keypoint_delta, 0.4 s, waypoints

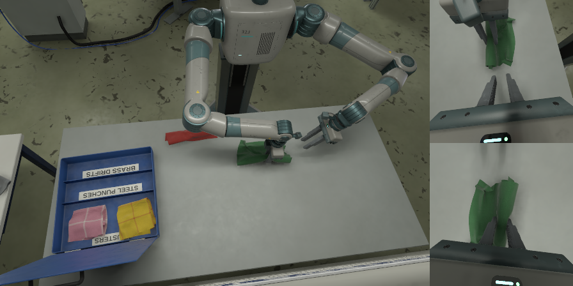R 295 1134 504, 0 100 0, 3 0 -100, 28. L 456 1064 548, -42 91 -5, -12 0 99, 29. Base. Camera 2045, 3 89 45, 100 -4 0

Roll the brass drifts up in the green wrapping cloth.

R502465485499500495499500506 L500500500 B500500500
